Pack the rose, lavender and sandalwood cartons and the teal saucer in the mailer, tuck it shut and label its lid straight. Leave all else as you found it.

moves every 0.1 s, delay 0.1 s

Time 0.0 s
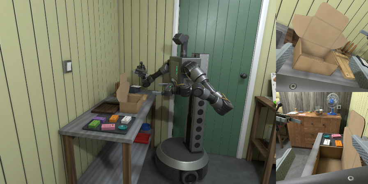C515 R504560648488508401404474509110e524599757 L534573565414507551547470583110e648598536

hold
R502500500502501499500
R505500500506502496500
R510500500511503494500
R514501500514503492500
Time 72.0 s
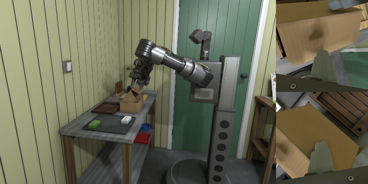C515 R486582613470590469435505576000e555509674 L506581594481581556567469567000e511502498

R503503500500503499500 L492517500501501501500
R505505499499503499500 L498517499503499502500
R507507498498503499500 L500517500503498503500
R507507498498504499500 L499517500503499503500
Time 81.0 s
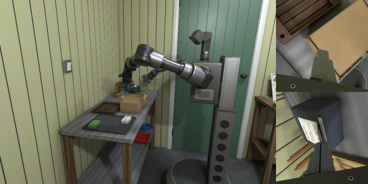C515 R504604742425564517556575465000e617545726 L476591583490589544590489543000e508509498

R499504501500500499500
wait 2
R500493500
R501480499
R503463498
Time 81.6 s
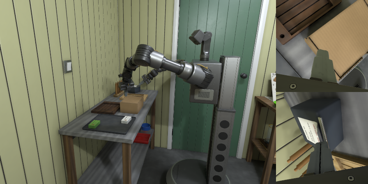C515 R504603742426565517557574465000e617544726 L476591583490589544590489543000e508509498

R505453494
R504449485500499500500
R501456474500498500500
R497475460500498500500e496485498
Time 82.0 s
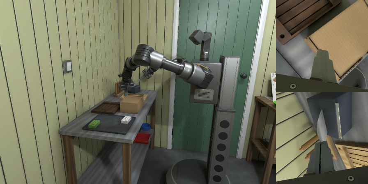C515 R506586739426565517557574465000e619538726 L476591583490589544590489543000e508509498

R494490447500497500500e491491498
R493498441500496499500e485495497
R493500440500496499500e481495496
R493502440500496500500e479496495
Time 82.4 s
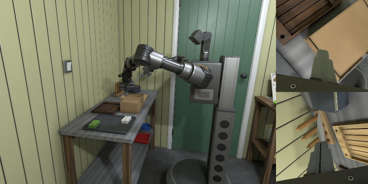C515 R504579720425565514558574467000e616534725 L476591583490589544590489543000e508509498

R492501441500496500500e475494493
R493501440500495500500e471492491
R493500441500496500500
R493500440500496500500
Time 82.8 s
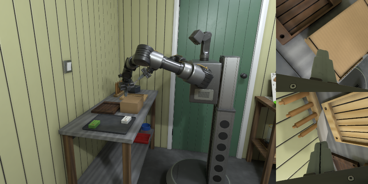C515 R501580695424565510560575471000e606532722 L476592583490589544590489543000e508509498

R493501440500496500500
R492501441500496500500e459488478
R492501441500496499500e456486473
R493500441500496499500e457486470
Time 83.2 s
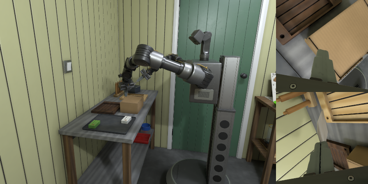C515 R498580670424564506561575474000e589528715 L476592583490589544590489543000e508509498

R494501441500496500500e457487466
R493501442500496500500e458487462
R493500441500496500500e459487458
R493500440500496500500e461489455
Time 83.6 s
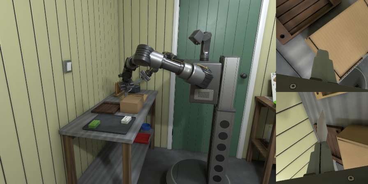C515 R495580646424565501563574478000e571522701 L476591583490589544590489543000e508509498

R493501442500496500500e465491453
R493501442500496500500e468492452
R494501446500497500500e474487452
R496500456500497500500e483483458
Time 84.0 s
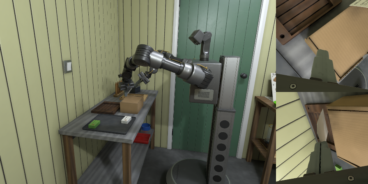C515 R492581621424565497564574482000e556518681 L476591583490589544590489543000e508509498

R497500468500498500500e490486470
R499500484
hold
hold
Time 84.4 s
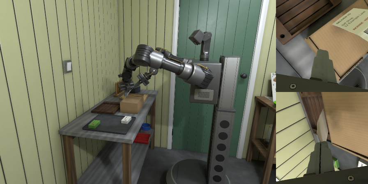C515 R491581607424565495565574483000e551513667 L476591583490589544590489543000e508509498

hold
R500499500500499500500
R500499499
hold
